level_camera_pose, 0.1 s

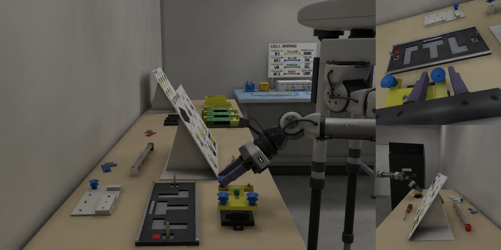R 89 352 951, -79 62 -1, 0 1 100, 42. Base. Camera 436, 0 21 98, 100 2 0
R522588488421562499500501600042 B500500500

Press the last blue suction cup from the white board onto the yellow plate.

R522581488
